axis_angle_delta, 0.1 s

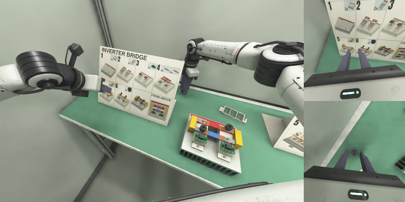R 626 -284 24, 0 0 -100, -100 4 0, 45. L 548 143 149, 62 -18 -77, -29 -96 0, 32. Base. Camera 149 -12 473, 67 -10 -73, -15 -99 0

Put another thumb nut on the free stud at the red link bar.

right position: 0.0 0.0 0.0; gripper: 1.2
left position: 0.0 0.0 0.0
base: 0.0 0.0 0.0
